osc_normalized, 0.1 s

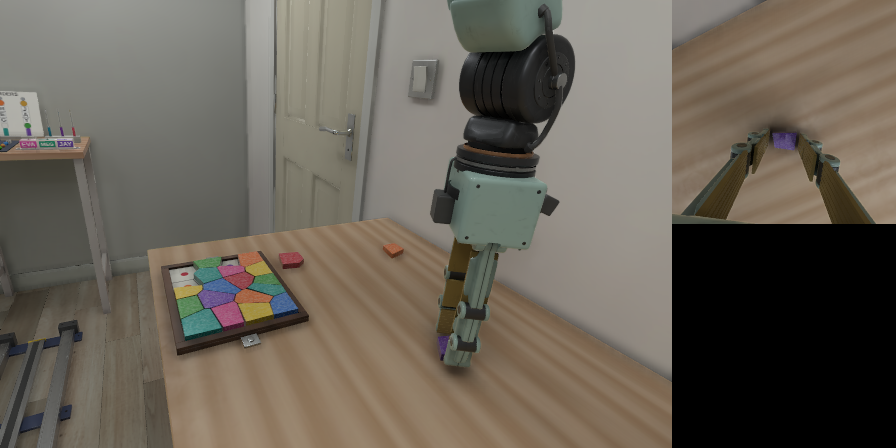R 842 5 32, 0 0 -100, -56 -83 0, 57. Camera 470 -276 356, 47 81 -37, 88 -48 7

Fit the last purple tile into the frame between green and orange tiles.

[0.000, 0.000, 0.000, 0.000, 0.000, 0.000, 0.51]
